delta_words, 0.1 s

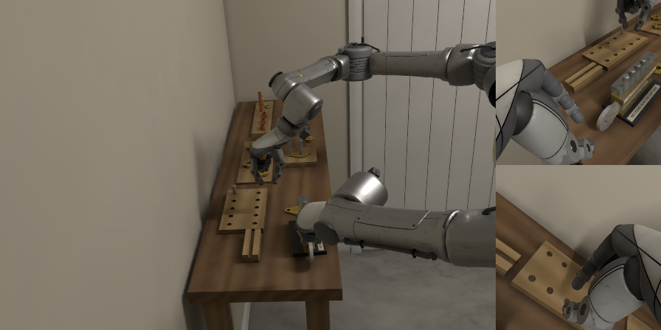R -16 690 1225, -1 100 0, -100 -1 4, 8, tips 16 33 134, 17 68 136, 7 46 79, -11 43 71. L 98 674 924, 19 91 37, 88 0 -47, 12, tips 15 -31 134, 16 -71 136, 7 -47 80, -11 -44 71. Base. Camera 810, -5 46 89, 99 10 0

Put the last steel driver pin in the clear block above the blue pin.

R left 37 down 8 away 42 cw 1 close 1t499500500i500499500m500501501r500500500 L right 0 close 1t500500500i499501499m500500500r500500500 B500500500
